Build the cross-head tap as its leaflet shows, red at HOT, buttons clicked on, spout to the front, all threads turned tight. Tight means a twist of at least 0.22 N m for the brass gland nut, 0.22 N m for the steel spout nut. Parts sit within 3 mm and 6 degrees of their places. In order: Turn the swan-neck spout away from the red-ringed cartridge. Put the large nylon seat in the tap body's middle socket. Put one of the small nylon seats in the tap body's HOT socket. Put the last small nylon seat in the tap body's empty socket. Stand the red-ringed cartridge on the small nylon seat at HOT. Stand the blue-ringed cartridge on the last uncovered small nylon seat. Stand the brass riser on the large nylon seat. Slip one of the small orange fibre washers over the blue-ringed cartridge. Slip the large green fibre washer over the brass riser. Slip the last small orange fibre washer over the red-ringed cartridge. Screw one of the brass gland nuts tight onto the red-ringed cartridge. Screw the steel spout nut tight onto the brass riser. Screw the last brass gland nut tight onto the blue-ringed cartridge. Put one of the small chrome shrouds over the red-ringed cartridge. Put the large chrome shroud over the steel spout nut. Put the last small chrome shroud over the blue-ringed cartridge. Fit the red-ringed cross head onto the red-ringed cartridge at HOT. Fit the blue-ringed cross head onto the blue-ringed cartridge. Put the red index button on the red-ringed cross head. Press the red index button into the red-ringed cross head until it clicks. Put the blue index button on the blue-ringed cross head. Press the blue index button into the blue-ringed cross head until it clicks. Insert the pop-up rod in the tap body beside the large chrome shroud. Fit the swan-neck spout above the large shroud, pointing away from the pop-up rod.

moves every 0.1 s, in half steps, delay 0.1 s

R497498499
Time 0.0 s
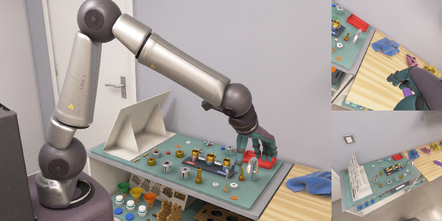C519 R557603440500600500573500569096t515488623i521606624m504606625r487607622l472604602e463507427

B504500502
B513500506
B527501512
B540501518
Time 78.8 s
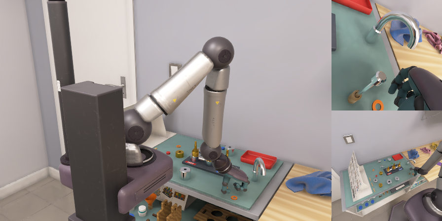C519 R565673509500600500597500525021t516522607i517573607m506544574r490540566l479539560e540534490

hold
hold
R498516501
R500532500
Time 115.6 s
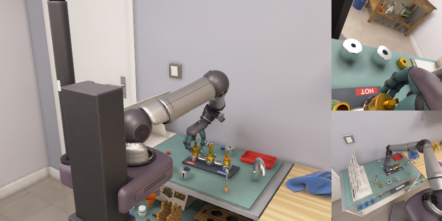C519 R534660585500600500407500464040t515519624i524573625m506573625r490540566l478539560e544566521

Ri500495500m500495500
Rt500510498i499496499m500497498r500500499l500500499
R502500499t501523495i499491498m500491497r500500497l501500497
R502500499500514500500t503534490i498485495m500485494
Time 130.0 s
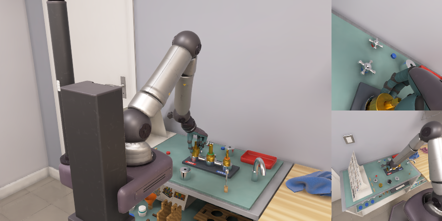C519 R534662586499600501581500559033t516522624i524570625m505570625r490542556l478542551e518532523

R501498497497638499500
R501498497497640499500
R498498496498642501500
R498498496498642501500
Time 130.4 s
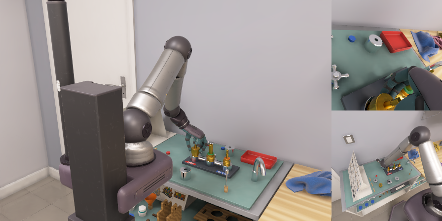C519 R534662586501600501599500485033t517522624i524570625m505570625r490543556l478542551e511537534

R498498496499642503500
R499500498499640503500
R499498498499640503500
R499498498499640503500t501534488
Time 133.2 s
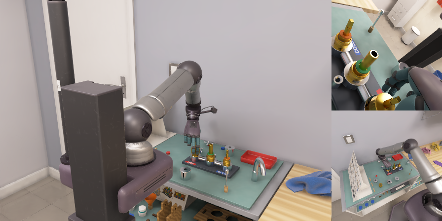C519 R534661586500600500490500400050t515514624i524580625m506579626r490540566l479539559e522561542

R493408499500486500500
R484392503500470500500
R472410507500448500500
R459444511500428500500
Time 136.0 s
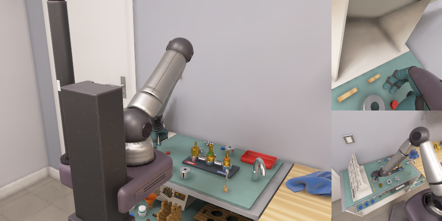C519 R486665601500600499513501599060t515509624i524584625m506584626r490540566l479539559e512539534

hold
hold
hold
hold
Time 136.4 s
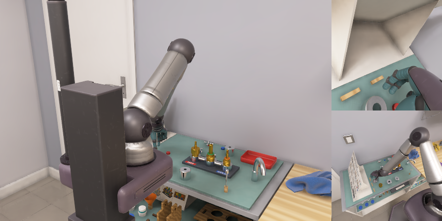C519 R486665601500600499509501600060t515509624i524584625m506584626r490540566l479539559e514539534

R502500499
R500514500
R500532500t500506500i500495500m500495500
R499544498
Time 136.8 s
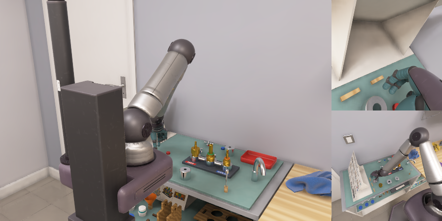C519 R486667601500600499510501600060t515509624i524584625m506584626r490540566l479539559e514540534

R501544497t500505500i500495500m500495500
R501530497t500504500i500495500m500494500
R502516499t500504500i500495500m500494500
Rt500499500i500495500m500494500
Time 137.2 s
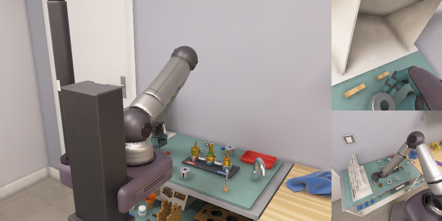C519 R486673601500600499510501600046t515516624i524577625m506576626r490540566l479539559e517546537

Ri500495500m500499500
R501500497i500495500
Rt500503500i500499500m500498499
Rt501511499i499497499m500494498r500500499l500500499
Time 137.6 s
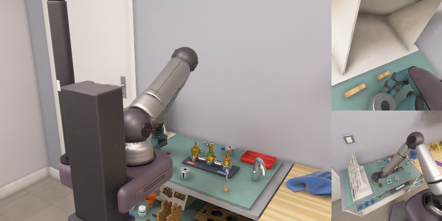C519 R486674602500600500510500600045t515514625i524573626m506574626r490540566l479539559e517547538

Rt501517498i499494499m500491498r500500497l501500497
Rt501518497i499492499m500491498
Rt501518496i499491498m500490497r500500497l501501497
Rt501518497i499491498r500500497
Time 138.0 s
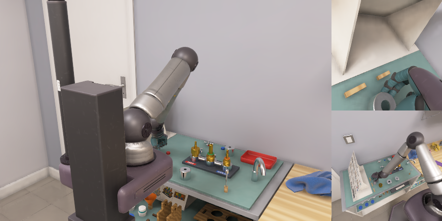C519 R486674602500600500510501600041t515517624i524573626m506573625r490540563l479539557e517547538

Rr500500497l500500498
R501494497r500500497l500500498
R501486497
R503466496502496499500r500501497l500501498
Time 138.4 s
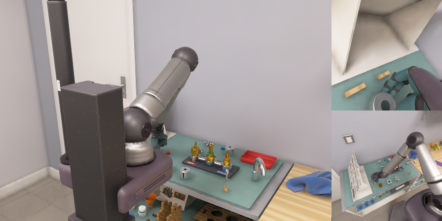C519 R486674602500600499510501600041t515516624i524572625m507573625r490540559l479540554e517547538

R510444493502490499500
R534428483500468500500
R560422473500444500500r499501499l500501499
R584428461500424500500
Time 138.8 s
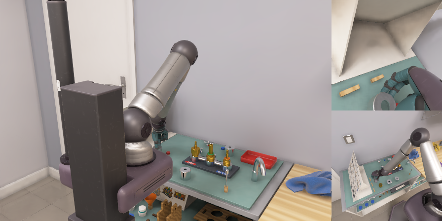C519 R489665601500600500500500600041t515516624i524572625m507573625r490541557l479541552e516541533

R596436455500412500500
R602442453500408500500r500502499e581500401
R602444453498406501500
R602444453499406503500
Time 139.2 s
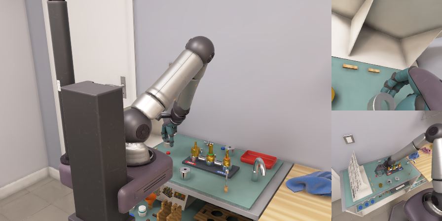C519 R504655594501600500454500589041t515516624i524572625m507573625r490542556l478542551e529536517

R602444453499406503500
R603444452501406502500
R603444452500406500500
R603444452500406500500
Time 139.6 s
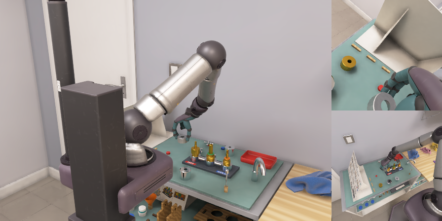C519 R520646587500600500415500553041t515516624i524572625m507573625r490543556l478542551e537539507

R602444453498406501500
R601446455498404501500
R599452456498406501500
R593478457497410499500
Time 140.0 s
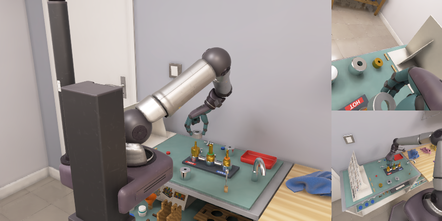C519 R536637580500600501400500503041t515516624i524572625m507573625r490543556l478542551e541544507

R584510461497420499500
R559538471497442499500
R534550483498466501500
R514540491
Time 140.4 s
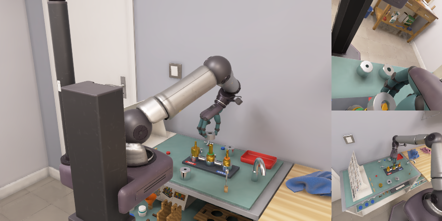C519 R549639574500600500407500462041t515516624i524572625m507573625r490543556l478542551e543552512

R503522496
hold
hold
hold
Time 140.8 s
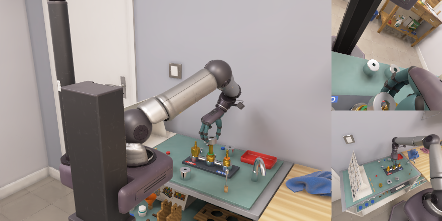C519 R550643573500600500409500459041t515516624i524572625m507573625r490543556l478542551e544556514

R499520498
R499542498
R499564498
R499572498
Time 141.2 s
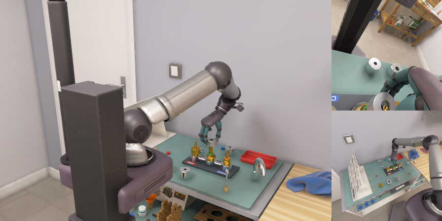C519 R550647573500600500409500459041t515516624i524572625m507573625r490543556l478542551e544557514

R499570498
R499562498
R499542498
R499524498
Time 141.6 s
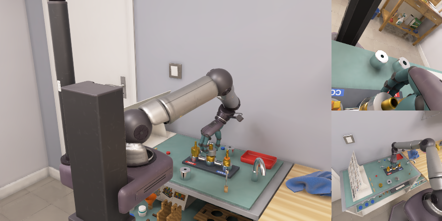C519 R550658574500600500409499459041t515516624i524572625m507573625r490543556l478542551e546564517

hold
hold
R499500498
hold
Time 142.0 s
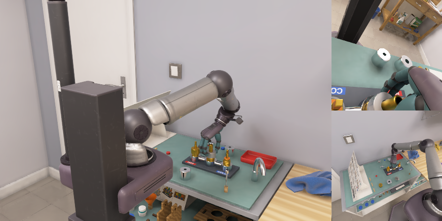C519 R550660573500600500409500459041t515517624i524572625m507573625r490543556l478542551e546566517

hold
R502500499500514500500t502527493i499487497m499486496
R502500499500532500500t503534490i498483495m499483494
R502500499500568500500t503534490
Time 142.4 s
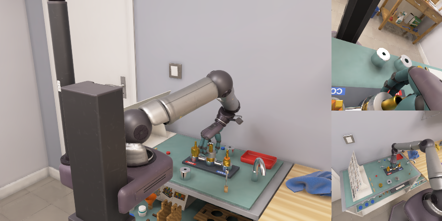C519 R550660573500600500408500462040t515517624i524572625m506573625r490543556l478542551e546566517

R502500499500600500500t503534490i498482495m499481494
R502500499502624499500
R501500497502636499500
R501500497500638500500
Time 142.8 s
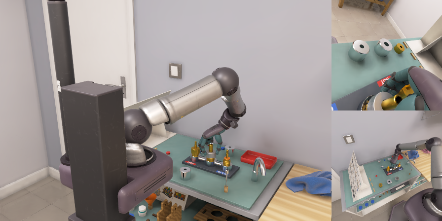C519 R550660574500600500401500515039t514518624i525572625m505573625r490543556l478542551e549561508

R501500497500640500500
R501500497500640500500
R501500497502640499500
R501500497502640499500
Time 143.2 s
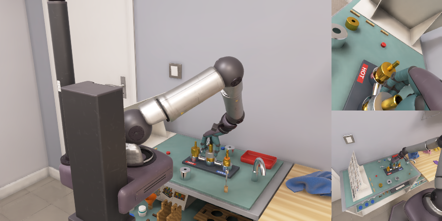C519 R550660574500600499440501580039t514518624i525572625m505572625r490543556l478542551e549550494

R501500497502638499500
R500500496500638500500
R500500496499638498500e448450557
R500500496499638498500t505535489
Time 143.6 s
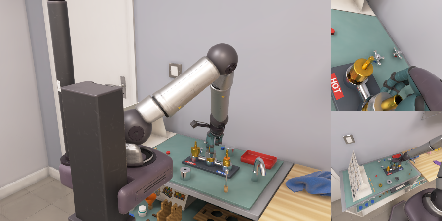C519 R551660574499600500515500599039t514518624i525572625m505572625r490543556l478542551e543540492

R500500496499638498500
R500500496499638498500
R498500496499638498500e446502600
R498500496497638499500
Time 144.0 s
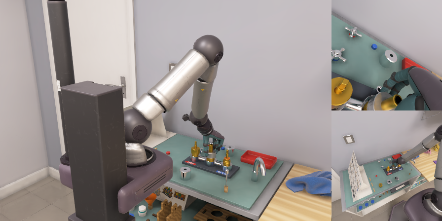C519 R551660574499600501580500560039t515518624i525572625m505572625r490543556l478542551e534534505

R498500496497636499500
R496500497497636499500
R496500497498638501500
R497500499498638501500
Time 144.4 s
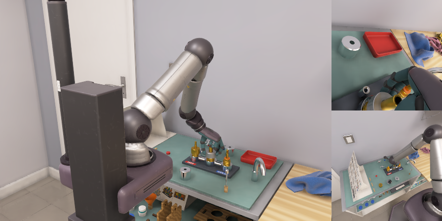C519 R551660573500600501599500486039t516517624i525571625m505572625r490543556l478542551e528538519

R497500499498638501500
R497502499498636501500
R498502501500636500500
R498500501500638500500
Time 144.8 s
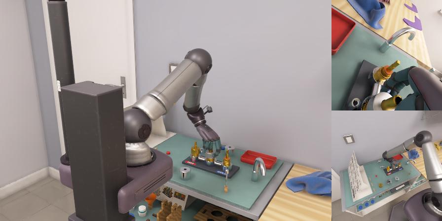C519 R551660573501600500560500420039t516517624i525572625m505572625r490543556l478542551e529548528

R498502501501632502500t502527493i497486497m501487496
R500502500501598502500t500509499i499495499m500495499
R500502500501558502500t500499500i500501500m500501500
Rt501497500i501503500m499503500
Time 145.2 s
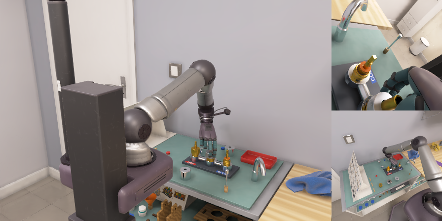C519 R551660573500600499497499400041t515516624i525572625m505572626r490543556l478542551e533558531

Rt501496500i500505500m500505500
R500500500502488499500t501493500i499510500m500510500r500498503l500499502
R502498499502468499500t500496500i499507500m501507500r500497504l501498505
R500498500502432499500t500499500r500500505l500499504
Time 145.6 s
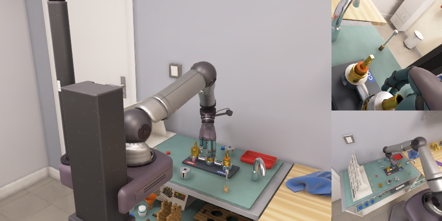C519 R551661573500600500494500400055t516510624i524581625m505581626r490542558l478541553e534560531

R500498500500400500500r500500503
R499498498500376500500t499501500r500500502l500500502
R499498498500366500500r500500502
R499498498500362500500r500500502
